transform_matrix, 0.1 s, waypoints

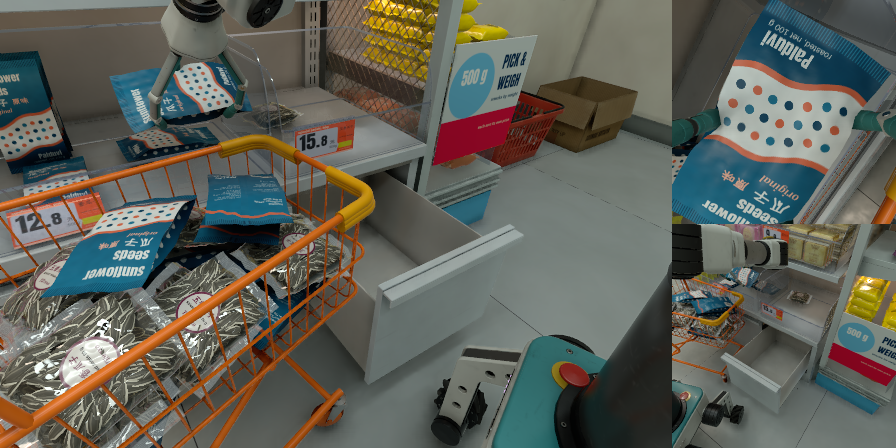R 756 -39 596, 57 -23 -79, -74 28 -61, 112, tips 0 -63 199, 54 33 199, -53 32 199. Base. Camera 175 374 835, 45 -68 -58, -81 -58 5
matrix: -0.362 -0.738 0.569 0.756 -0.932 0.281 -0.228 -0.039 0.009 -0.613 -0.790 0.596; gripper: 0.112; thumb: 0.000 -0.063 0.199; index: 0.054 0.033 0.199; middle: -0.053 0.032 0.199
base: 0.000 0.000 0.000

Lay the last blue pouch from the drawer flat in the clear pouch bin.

matrix: -0.359 -0.807 0.469 0.828 -0.933 0.308 -0.184 -0.072 0.004 -0.504 -0.864 0.505; gripper: 0.098; thumb: 0.000 -0.059 0.200; index: 0.052 0.030 0.199; middle: -0.051 0.029 0.200
